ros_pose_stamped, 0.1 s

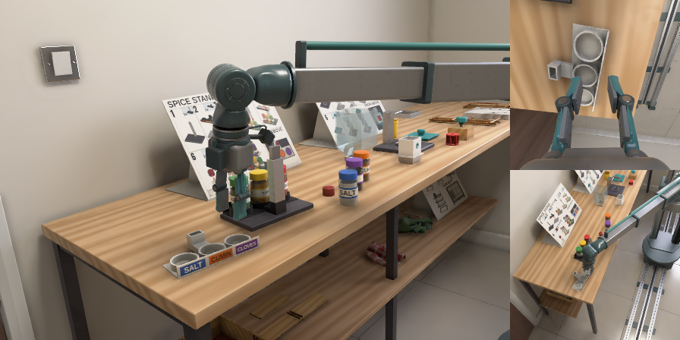R 918 -466 102, -2 -14 -99, -1 99 -14, 34. Base. Camera 1442 120 391, -69 -67 -27, -68 73 -7
pose: {position: {x: 0.9177, y: -0.4661, z: 0.1020}, orientation: {x: 0.005, y: -0.997, z: 0.072, w: 0.011}}
gripper: {position: 0.0343}
base: {forward: 0.0000, left: 0.0000, turn_left: 0.000}

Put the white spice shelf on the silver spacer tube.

pose: {position: {x: 0.9455, y: -0.4739, z: 0.0840}, orientation: {x: -0.078, y: -0.997, z: 0.011, w: 0.000}}
base: {forward: 0.0002, left: 0.0000, turn_left: 0.000}
